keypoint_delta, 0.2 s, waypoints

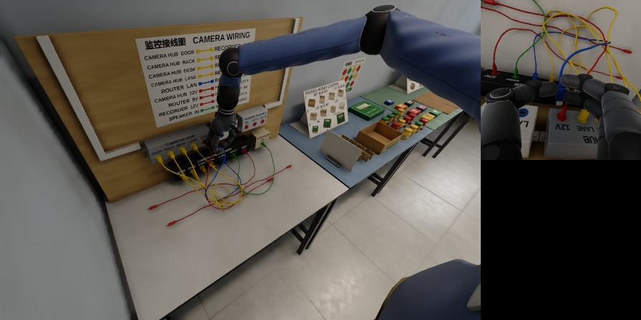R -51 588 708, -12 99 2, -71 -7 -70, 6, tips 0 -17 159, 15 8 160, -15 15 161. Base. Camera 822, 4 68 74, 100 -6 0

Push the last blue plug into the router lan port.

R528517570499499498504500510t500520487i500484490m500482490 B500500500
